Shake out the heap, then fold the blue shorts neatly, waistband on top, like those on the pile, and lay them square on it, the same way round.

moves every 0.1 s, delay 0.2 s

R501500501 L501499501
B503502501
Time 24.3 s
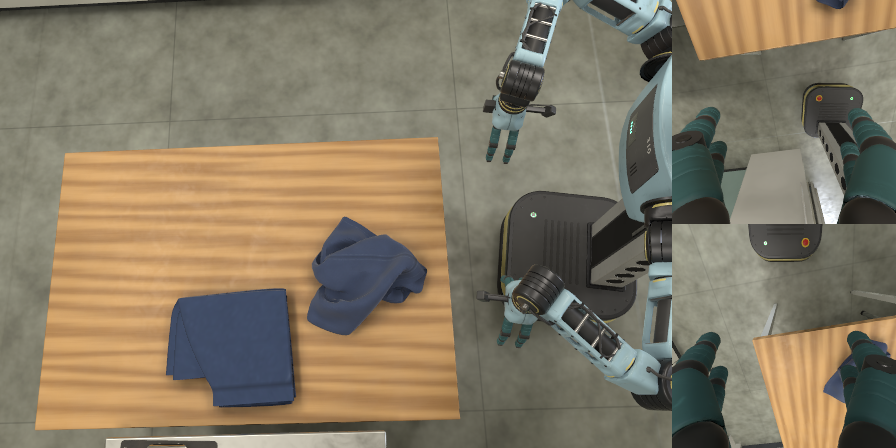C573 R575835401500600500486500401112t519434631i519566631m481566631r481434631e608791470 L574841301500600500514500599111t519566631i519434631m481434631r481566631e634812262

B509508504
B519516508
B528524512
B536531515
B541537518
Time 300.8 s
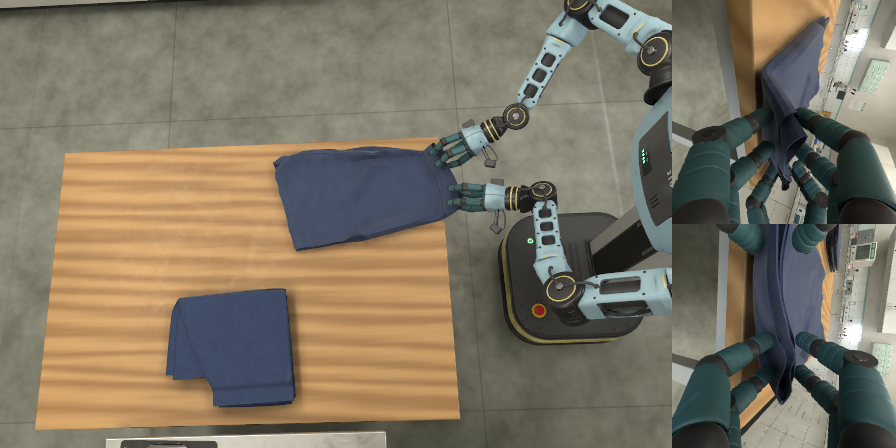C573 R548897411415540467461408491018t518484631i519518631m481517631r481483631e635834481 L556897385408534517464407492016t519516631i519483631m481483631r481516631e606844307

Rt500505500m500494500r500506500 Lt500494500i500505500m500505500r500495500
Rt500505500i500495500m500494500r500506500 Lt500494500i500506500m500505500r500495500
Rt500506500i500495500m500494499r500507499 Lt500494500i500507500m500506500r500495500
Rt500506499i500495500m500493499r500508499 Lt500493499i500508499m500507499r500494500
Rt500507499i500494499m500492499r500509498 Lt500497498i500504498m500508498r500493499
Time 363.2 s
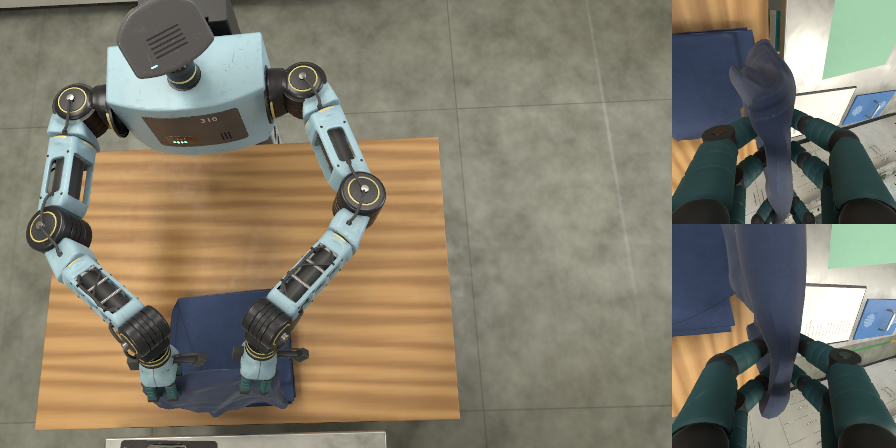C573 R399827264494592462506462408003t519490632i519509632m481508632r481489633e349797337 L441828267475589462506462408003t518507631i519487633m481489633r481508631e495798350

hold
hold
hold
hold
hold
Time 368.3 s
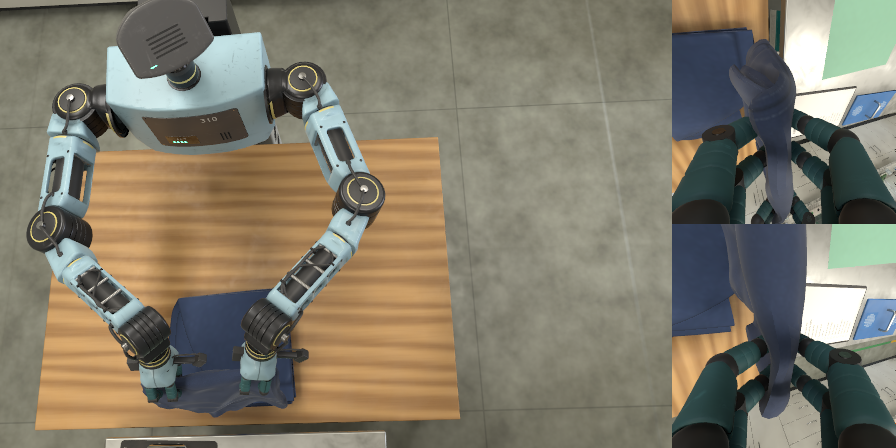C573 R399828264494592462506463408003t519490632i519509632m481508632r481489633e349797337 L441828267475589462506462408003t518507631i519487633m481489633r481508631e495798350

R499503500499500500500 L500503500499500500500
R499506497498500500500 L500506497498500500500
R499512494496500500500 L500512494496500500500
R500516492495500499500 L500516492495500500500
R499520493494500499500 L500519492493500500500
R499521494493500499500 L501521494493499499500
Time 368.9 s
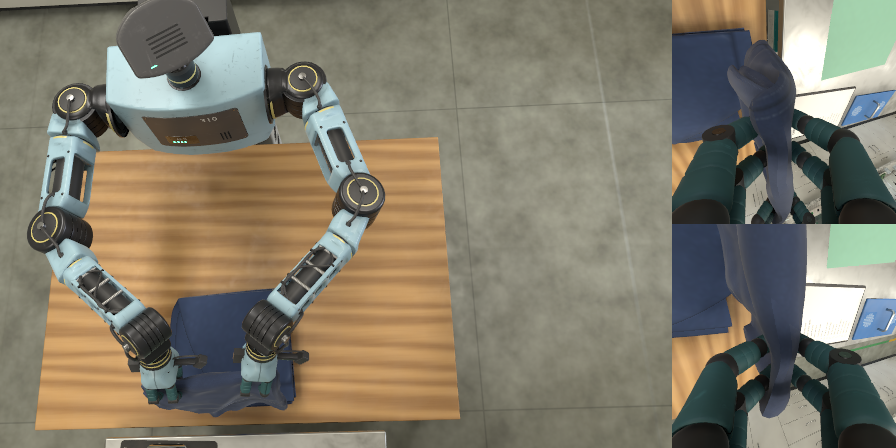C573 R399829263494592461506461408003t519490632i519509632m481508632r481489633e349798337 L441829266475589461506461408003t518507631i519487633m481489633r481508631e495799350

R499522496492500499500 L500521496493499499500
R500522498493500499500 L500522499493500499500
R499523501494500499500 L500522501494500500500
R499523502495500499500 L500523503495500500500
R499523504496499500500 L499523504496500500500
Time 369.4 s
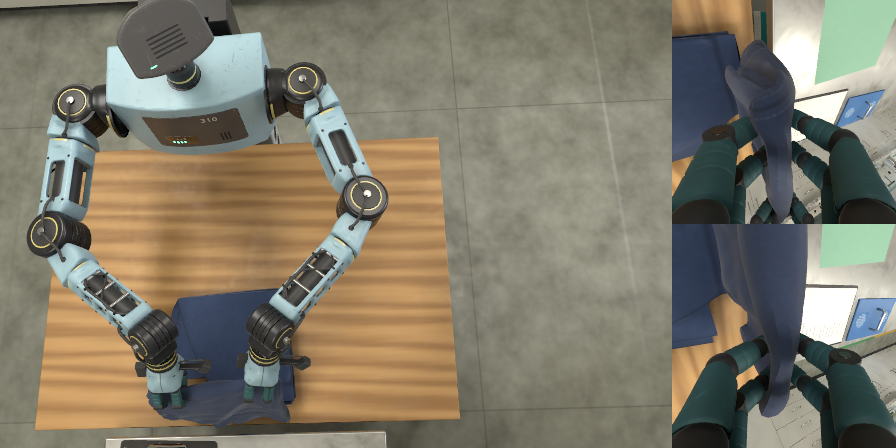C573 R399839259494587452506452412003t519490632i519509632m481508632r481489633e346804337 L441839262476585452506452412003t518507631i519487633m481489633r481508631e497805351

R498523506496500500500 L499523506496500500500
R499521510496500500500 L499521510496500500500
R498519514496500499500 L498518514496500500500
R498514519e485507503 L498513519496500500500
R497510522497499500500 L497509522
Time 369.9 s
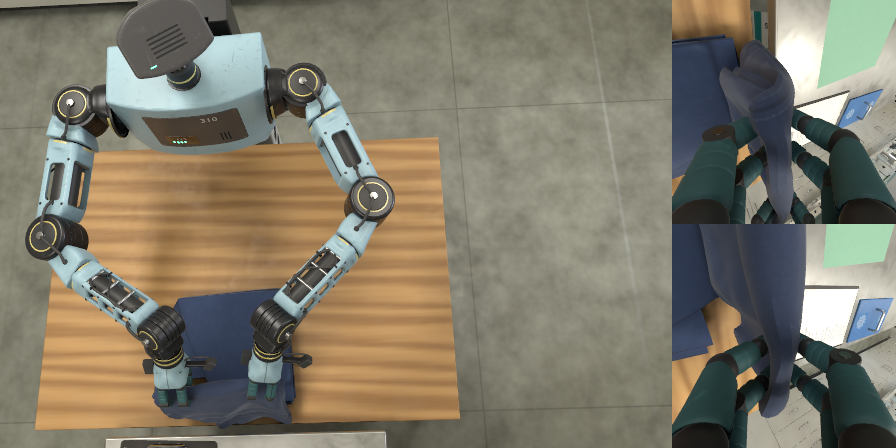C573 R399849260494584446505446416003t519490632i519509632m481508632r481489633e341810338 L441849263476581447506447416003t518507631i519487633m481489633r481508631e501810353

R497507524498500500500 L497508524497500500500e514502510
R497507524498500500500 L497507524
R497507524498500500500 L497507524497500500500
R497507524497500500500 L497507524497500500500
R497507524497500500500 L498507524497500500500
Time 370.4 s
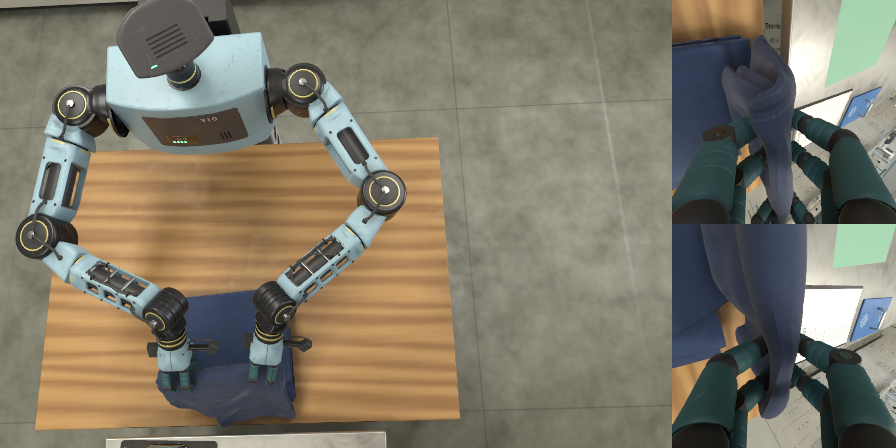C573 R398854268495581442505442418003t519490632i519509632m481508632r481489633e334813339 L441854271476579443506442418003t518507631i519487633m481489633r481508631e507812358

R498506523497500499500 L498506523497500500500
R498505519 L498505519
R498504515498500500500 L498503514498500500500
L498502509
hold
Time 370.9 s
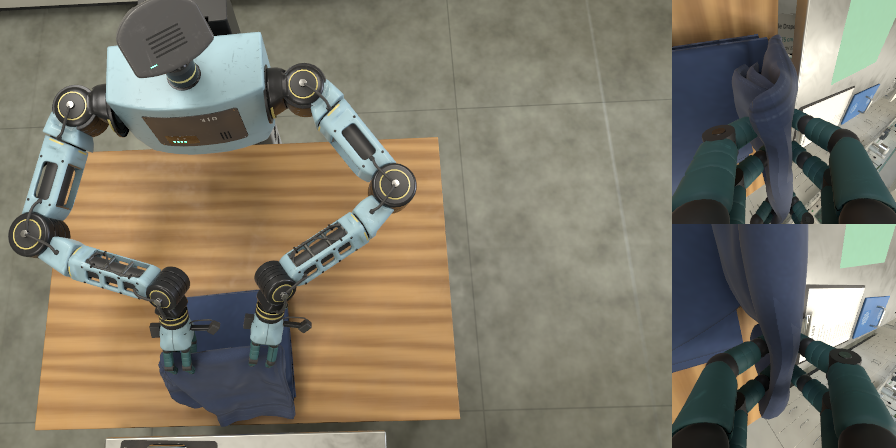C573 R398857277496579439505439421003t519490632i519509632m481508632r481489633e329816341 L440857280476576440506439421003t518507631i519487633m481489633r481508631e513814362

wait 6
R500499501
hold
hold
hold
R499501505499500500500 L499501505499500500500
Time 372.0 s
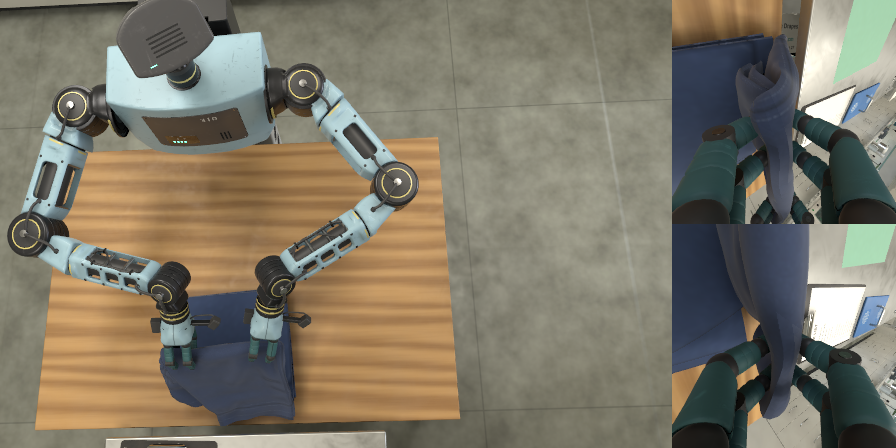C573 R397858280495578438505438422003t519490632i519509632m481509632r481489633e328816342 L440858283476576439506438421003t518507631i519487633m481489633r481508631e513815363

R499503509498500500500 L499503509498500500500
R498506515497500499500 L499506515496500500500
R498509519496500499500 L498508519495500499500
R497511521495500499500 L497510521495500499500
R497512521494500500500 L497511522495500499500
R497512521494500500500e494506504 L497512521495500500500
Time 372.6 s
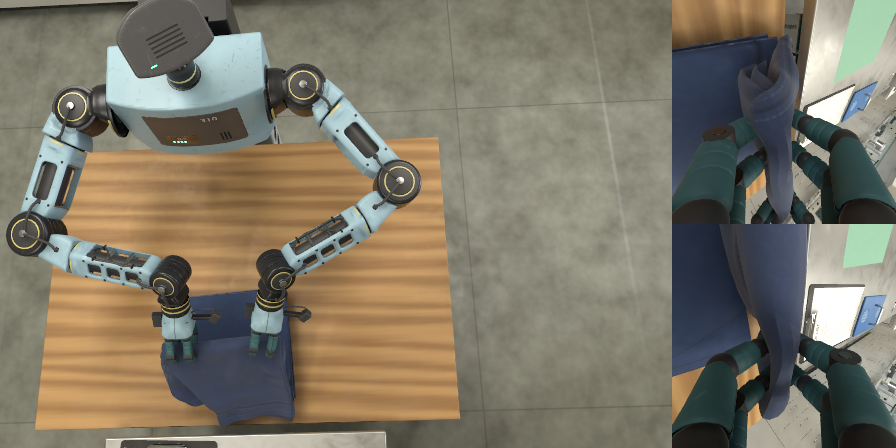C573 R397860283496576436505436423003t519490632i519509632m481509632r481489633e327818343 L440860286477574436505436424003t518507631i519487633m481489633r481508631e515816365

R498513521494500500500e494506504 L498513521494500500500
R498513521494500499500e495507504 L497513521494500500500
R498514521494500499500 L497514521494500500500
R497514521494500500500 L497514521494500500500
R497514520494500500500 L498514521493500499500
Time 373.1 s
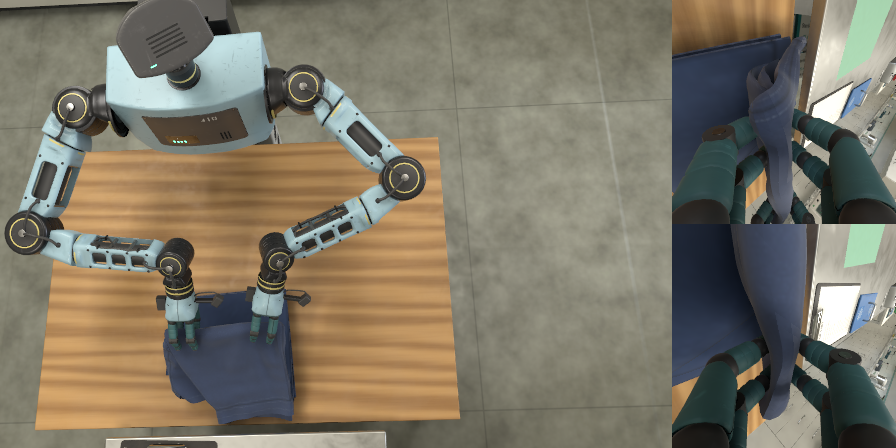C573 R397865292496571429505429429003t519490632i519509632m481509632r481489633e324821345 L439865294477568431505430429003t518507631i519487633m481489633r481508631e518820370

R498515520494500500500 L498515520493500499500
R498516519494500499500 L498516520493500499500
R498516519494500499500 L497516519493501500500
R498517518493500499500 L498516518493500500500
R498517518493500499500 L497517518493500500500
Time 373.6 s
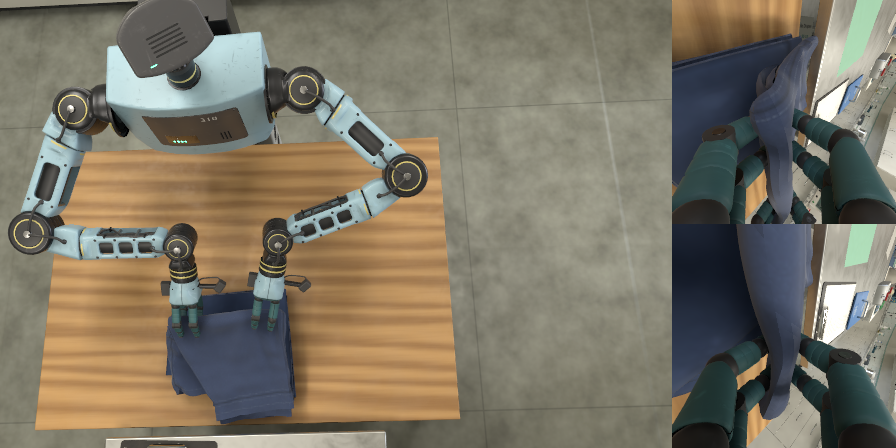C573 R396871299496565424504424435003t519490632i519509632m481509632r481489633e322826347 L439871302478562425504424435003t518507631i519488633m481489633r481508631e520826374

R498517517493500499500 L498518518493500499500
R498518517493500500500e503510504 L498518517493500499500
R498519516494500500500 L498518516494500499500
R498520515494500500500 L498519515494500500500
R498519514495500499500 L498519514495500500500
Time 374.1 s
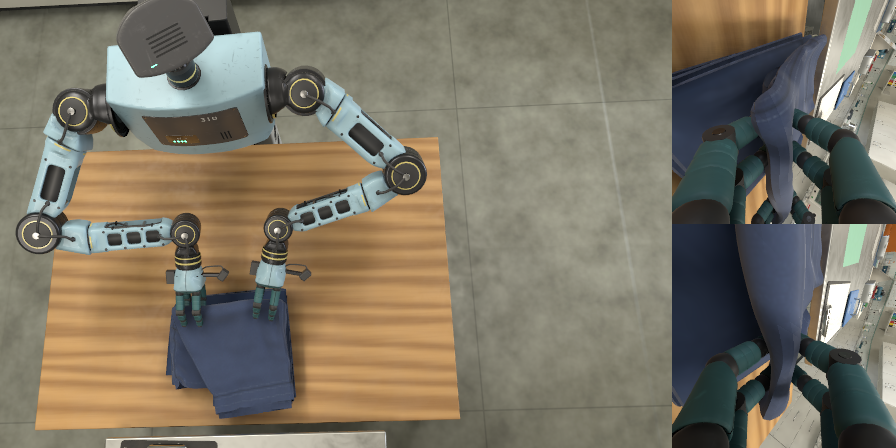C573 R395879307497556417503417444003t519490632i519509632m481509632r481490633e323832350 L438879310478554419504417444003t518507631i519488633m481489632r481508631e520831379

R499516512496500499500 L499516512496500500500
R499511509 L499512509497500500500
R499507505498500500500
hold
hold
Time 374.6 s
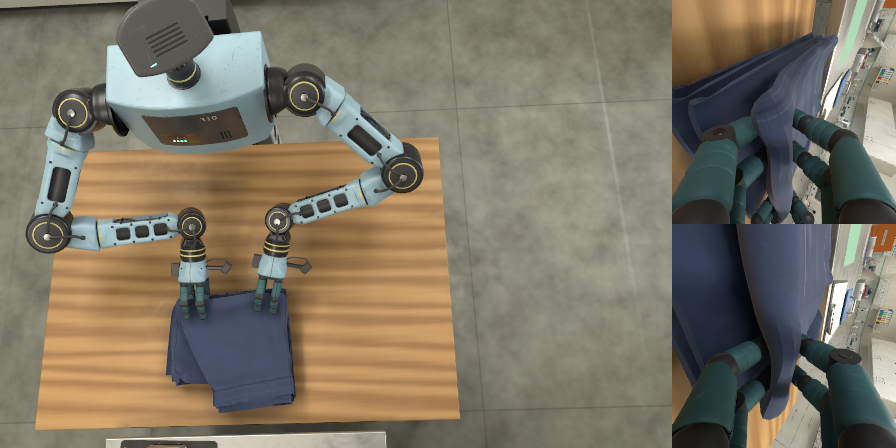C573 R395886312497550414503414450003t519490632i519509633m481509632r481490633e324836352 L438886315478549415504414449003t518507631i519488633m481489632r481508631e519836382

hold
R500498501t500518491i500472484m500474485r500529484 Li500528485
Rt500508495i500484491m500485491r500517490 Lt500494496i500517491m500516491r500487493
R500497501t500488499i500508498m500509498r500493498 L499498501t500514500i500494498m500493498r500510499
Rt500475500i500526499m500526499r500475499 L500497501t500527500i500477499m500476499r500526500
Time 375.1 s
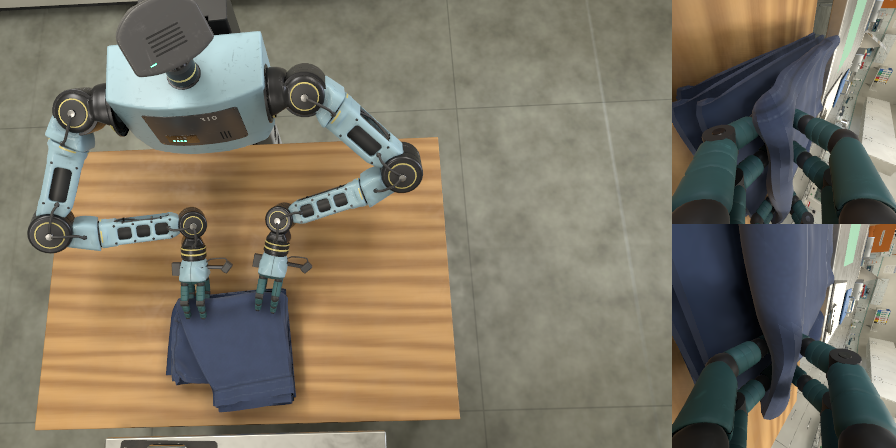C573 R395887312497549413503413450003t519490632i519509632m481509632r481490633e324837352 L438887315478548415504413450003t518508631i519488633m481489632r481509631e519837383

R499497501t500474500i500530499m500529499r500472499 Lt501528500i500473499m500473499r500529500
Rt500482499i500523499r500477498 L500497501500500499500m500477499
R499498501t500492499i500510499m500510499r500490499 Lt500506499m500490499r500510499
R500499501t500495500i500502500m500502500r500498500 L500499501t500501500i500491500m500498500r500503500
R500499501t500496500 L500499501i500492500
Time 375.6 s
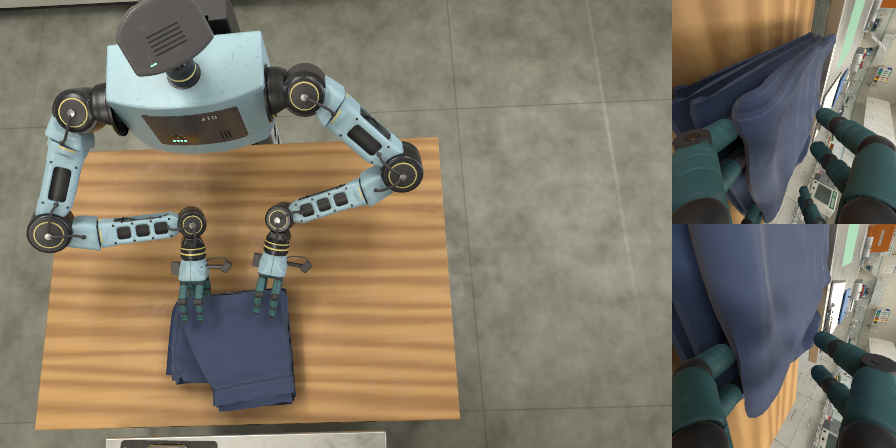C573 R395886312497549413503413451053t519466631i519535631m481535631r481465631e324836352 L438886315478548415504413450051t519536631i519469631m481465631r481535631e519836383

R500498501 L500498501i500491500
Rt500496500 Lr500499500
R500498501 L500498501i500491501
R499498501t500496501 Li500491501
R499498502 L500498501i500490501
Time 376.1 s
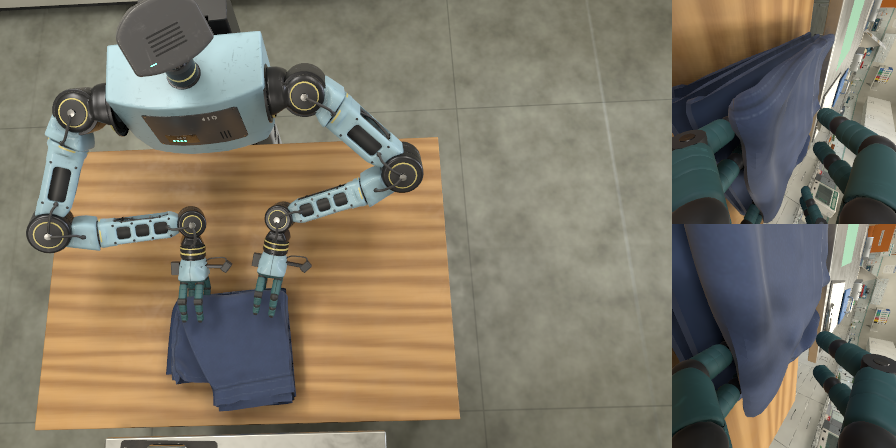C573 R395885312497549413503413451058t518463631i519537631m481537631r481462631e324836352 L438885315478548415503413450055t519538631i519466630m481462631r481538631e519836382

R499498504 L499499504
R499499507t500498500 L499499507
R499499512t500502500i500496500m500496500r500504500 L499500512
R498500516t500506499i500490499m500490499r500510499e500501500 L498500516
R498499519t500510499i500485498m500485498r500515498 L498500519
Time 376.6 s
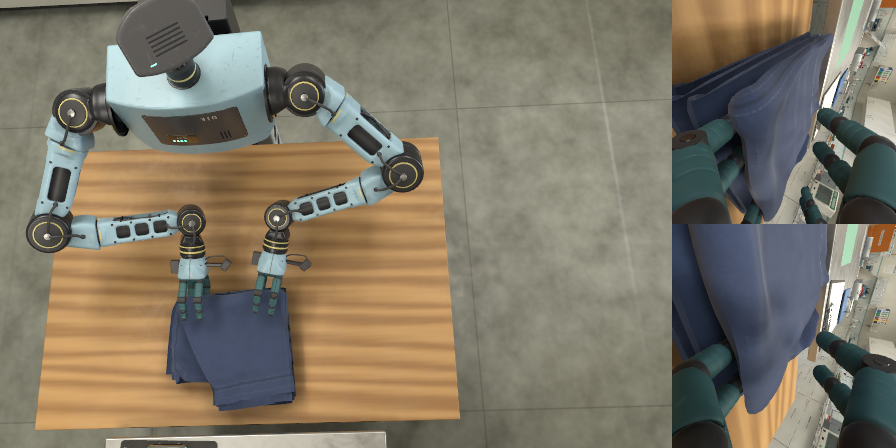C573 R395885313497549413503413451060t519461631i519537631m481537631r481462631e324836352 L437885316478548415503413450058t519538631i519463631m481462631r481537631e520836383

R498499519500500500500i500489498m500489498r500511498 L498500520
R498499519t500507499i500493499m500493499r500507499 L498500520
R498499519t500505500i500497500m500497500 L498500520
R498499519501500500500t500503500i500499501m500499501 L498500520i500493499
R498500519r500500501 L498500519i500494499
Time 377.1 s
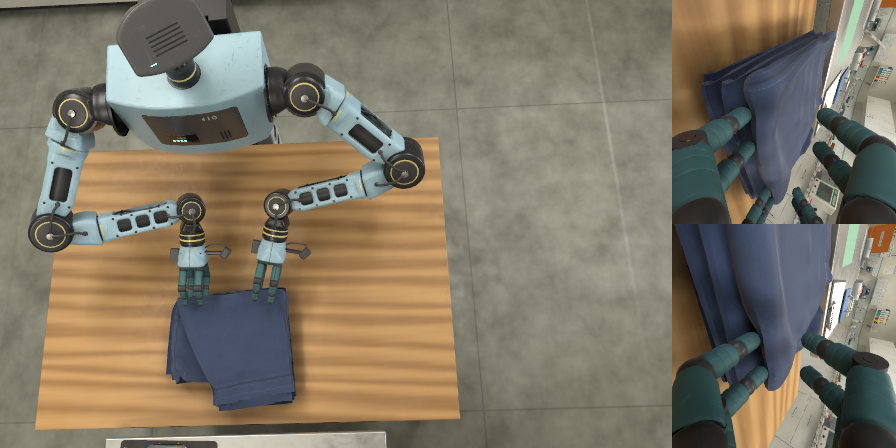C573 R395885321497550413503413450035t519472630i519523629m481523629r481476630e324838353 L437884324478548415503413450059t519538631i519462631m481463631r481537631e521837385

R498500519t500489501i500515502m500515502r500486502 L498500519501500500500i500503500
R498500519i500515501r500486501e503504501 L497500519i500506500
R498499519 L497499519
R498499518m500505500 L498499518i500504500
R498499515501500500500 L498499516e501500502
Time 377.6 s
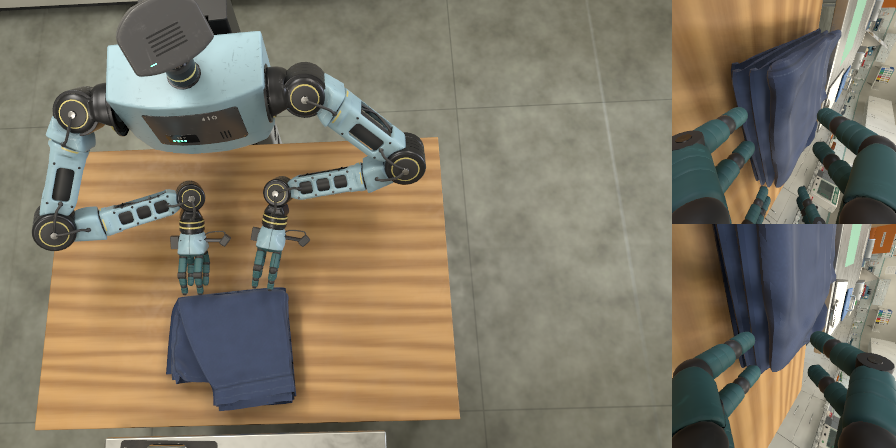C573 R394885329497550414503414450053t519465631i519534631m481534632r481466631e324840354 L437885331478549416503414449061t519538631i519460631m481463631r481537631e521838388

R498499511 L498500512
R499499507
L499500503
hold
L500499501
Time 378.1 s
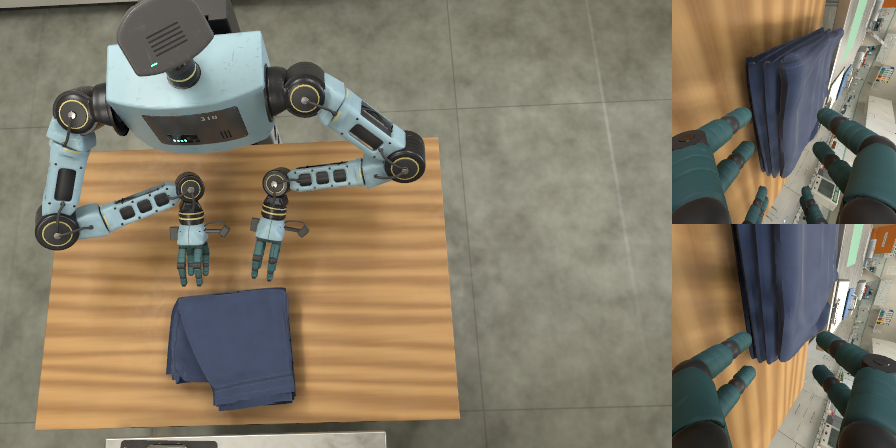C573 R394884334497551414503414449058t519463631i519537631m481537632r481463631e325841355 L436885337478549416503414449058t519538631i519463631m481463631r481537631e522839389

hold
R499500501
hold
hold
R499501501 L499500500
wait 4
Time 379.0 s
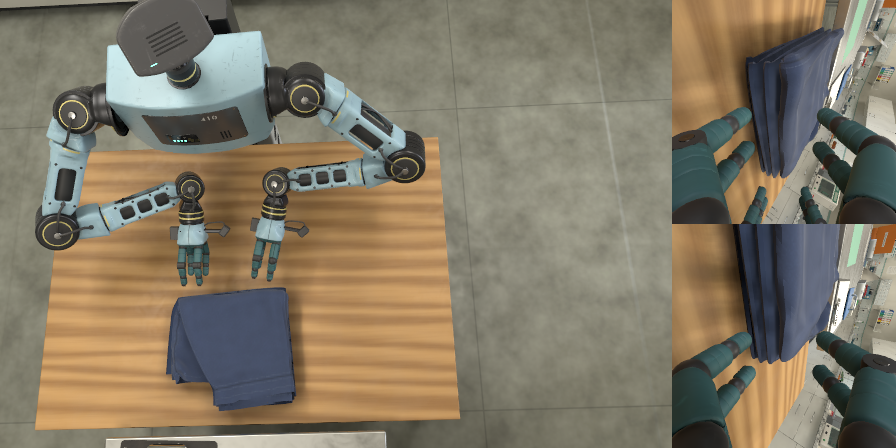C573 R394885334497551414503414449058t519463631i519537631m481537632r481463631e325841355 L436885337478549416503414449058t519538631i519463631m481463631r481537631e522839389

R500496500 L500497501
R500491500e501491499 L500491501e501491500
R500484500e501483499 L500484501e501483500
R499477501e501476499 L500477501e500476500
R499472502e500474499 L499472501e501473500
R499469502e500473499 L499469501e501472500
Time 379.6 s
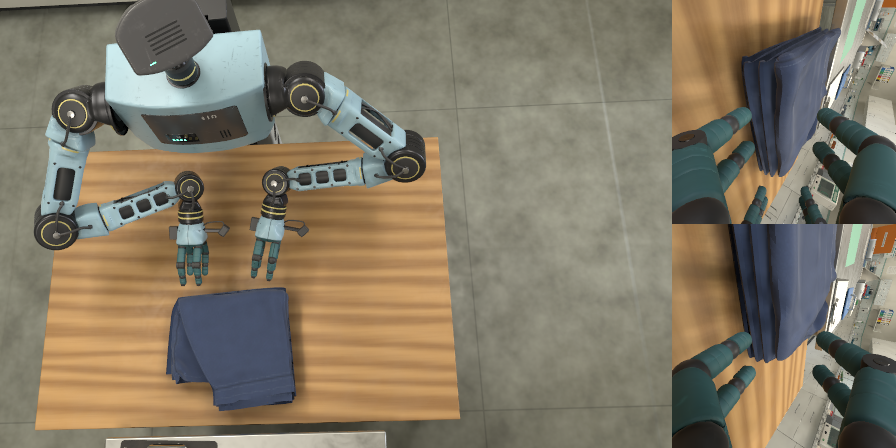C573 R394882333497551414503414449058t519463631i519537631m481537632r481463631e325839355 L436882336478549416503414449058t519538631i519463631m481463631r481537631e522836389

R500469501e500473500 L499468500e501472500
R500471500e500473500 L500471500e501472500
R500472500e500473500 L500472501e501472500
R499472501e500473500 L500473501e500473500
R499472501e500473500 L499472501e500473500
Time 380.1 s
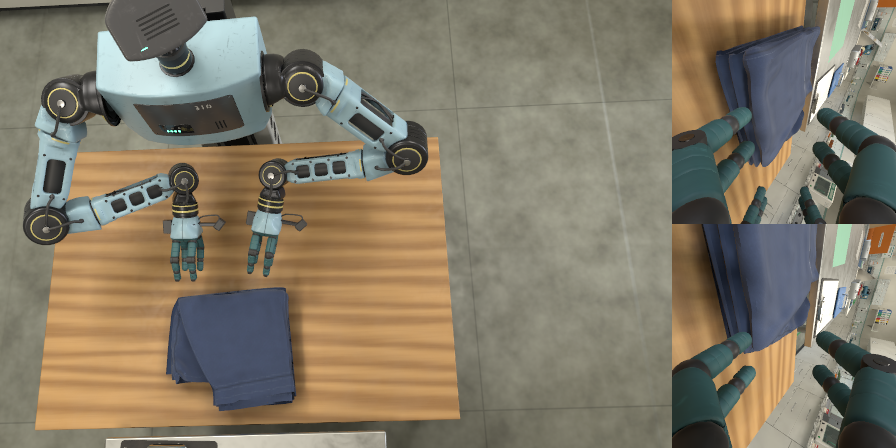C573 R394870334497551414503414449058t519463631i519537631m481537632r481463631e325828355 L436870336478549416503414449058t519538631i519463631m481463631r481537631e522825389

R499472501e501473500 L499473501e500473500
R500473501e501473500 L499473501e500473500
R500473501e501473500 L500473501e500472500
R500473501e501473500 L500472501e500472500
R499474501e500473500 L500473501e500472500
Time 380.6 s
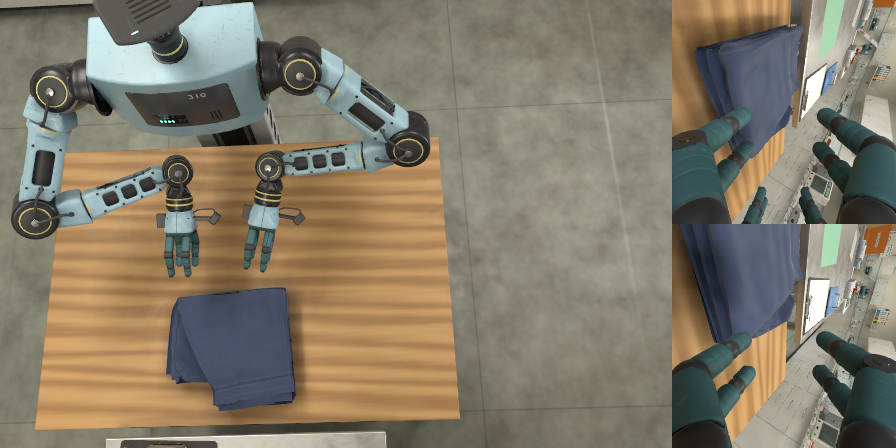C573 R394858334497551414503414449058t519463631i519537631m481537632r481463631e325816354 L436858336478549416503414449058t519538631i519463631m481463631r481537631e522813389

R499473501e500473500 L499473501e500473500
R499472501e500473500 L499473501e500473500
R499473501e501474500 L499473501e500473500
R500476501e501475500 L499476501e500474500
R500482501e501478501 L500482501e499477500
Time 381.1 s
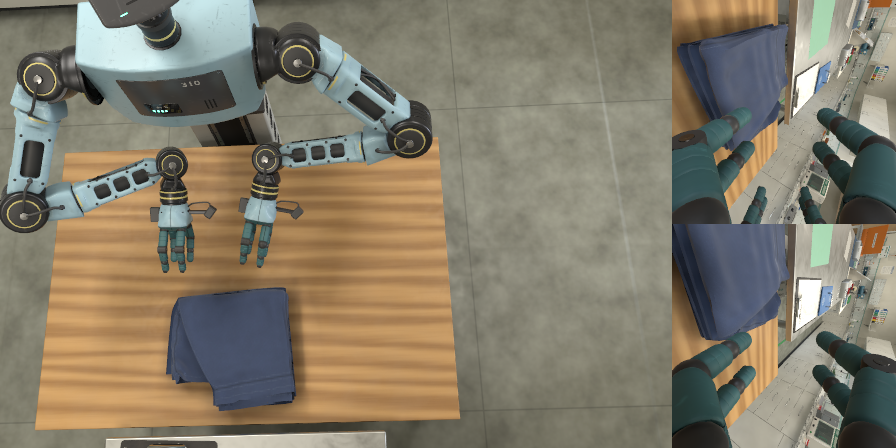C573 R394847334497551414503414449058t519463631i519537631m481537632r481463631e325804355 L436847336478549416503414449058t519538631i519463631m481463631r481537631e522802389

R500489501e501485501 L500489501e499485500
hold
L499498501
L499499501
R499499501
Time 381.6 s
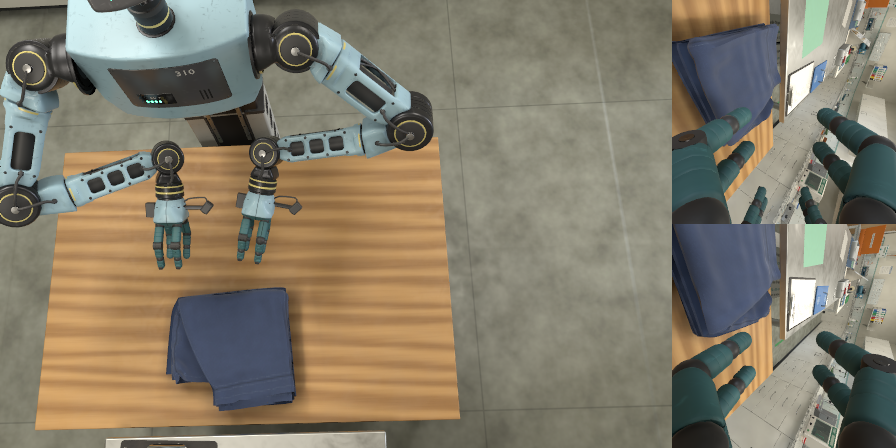C573 R394840334497551414503414449058t519463631i519537631m481537632r481463631e325796355 L436840336478549416503414449058t519538631i519463631m481463631r481537631e522794389

hold
hold
hold
hold
hold
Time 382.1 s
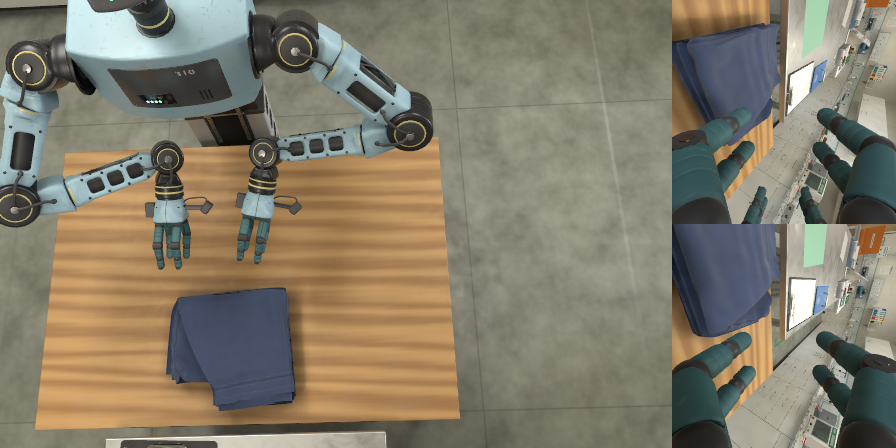C573 R394840334497551414503414449058t519463631i519537631m481537632r481463631e325796355 L436840336478549416503414449058t519538631i519463631m481463631r481537631e522794389

hold
hold
hold
hold
hold
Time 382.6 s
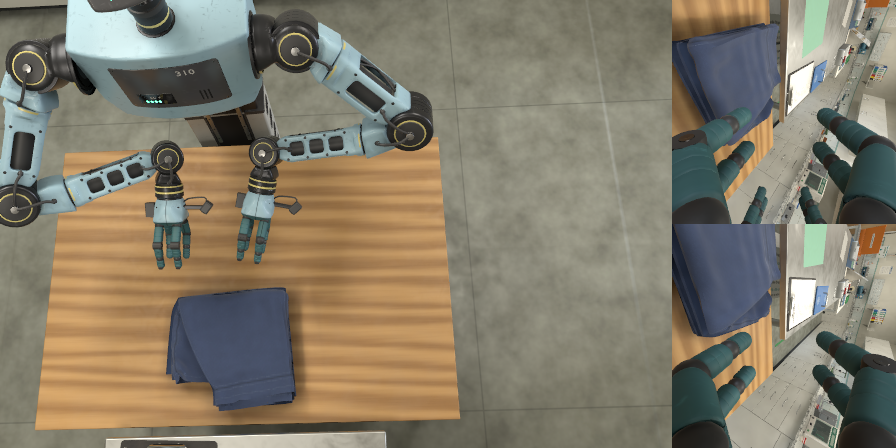C573 R394840334497551414503414449058t519463631i519537631m481537632r481463631e325796355 L436840336478549416503414449058t519538631i519463631m481463631r481537631e522794389

done
